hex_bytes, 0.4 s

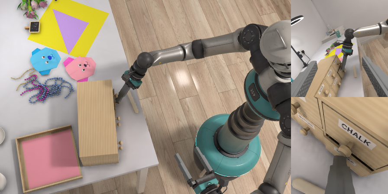R -58 1487 690, -48 76 -43, -67 0 75, 0. L 198 1246 371, -44 7 89, 84 39 38, 80. Camera 1544, 4 90 43, 100 -4 0

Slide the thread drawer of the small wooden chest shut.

83A832833800800800FFF800800800800800800000
